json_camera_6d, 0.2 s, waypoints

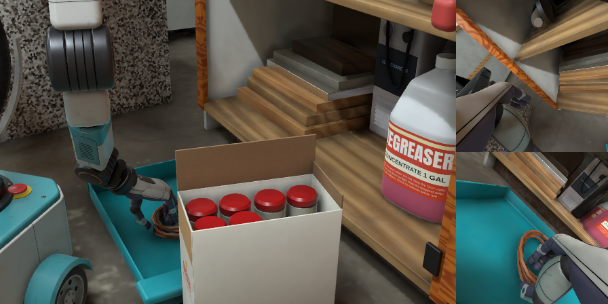R -159 150 1295, 9 88 47, 85 -32 42, 32, tips 15 26 121, 21 76 123, 5 72 123, -12 74 120, -27 77 107. L -154 -403 1401, 1 90 44, -32 42 -85, 93, tips 15 10 122, 21 -103 119, 4 -105 123, -13 -106 119, -28 -102 98. Camera 737, -1 -90 -44
{"right": {"position": [-0.159, 0.150, 1.295], "rotation": [-0.522, -0.360, 0.773, 0.848, -0.317, 0.424], "gripper": 0.032, "thumb": [0.015, 0.026, 0.121], "index": [0.021, 0.076, 0.123], "middle": [0.005, 0.072, 0.123], "ring": [-0.012, 0.074, 0.120], "little": [-0.027, 0.077, 0.107]}, "left": {"position": [-0.154, -0.403, 1.401], "rotation": [0.946, 0.135, -0.295, -0.324, 0.418, -0.849], "gripper": 0.093, "thumb": [0.015, 0.010, 0.122], "index": [0.021, -0.103, 0.119], "middle": [0.004, -0.105, 0.123], "ring": [-0.013, -0.106, 0.119], "little": [-0.028, -0.102, 0.098]}}

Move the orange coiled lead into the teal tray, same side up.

{"right": {"position": [-0.159, 0.153, 1.295], "rotation": [-0.523, -0.369, 0.768, 0.849, -0.309, 0.429], "gripper": 0.056, "thumb": [0.015, 0.013, 0.122], "index": [0.021, 0.088, 0.123], "middle": [0.005, 0.084, 0.122], "ring": [-0.013, 0.085, 0.119], "little": [-0.029, 0.090, 0.103]}, "left": {"position": [-0.154, -0.403, 1.401], "rotation": [0.946, 0.135, -0.295, -0.324, 0.419, -0.848], "gripper": 0.093, "thumb": [0.015, 0.010, 0.122], "index": [0.021, -0.103, 0.119], "middle": [0.004, -0.105, 0.123], "ring": [-0.013, -0.106, 0.119], "little": [-0.028, -0.102, 0.098]}}
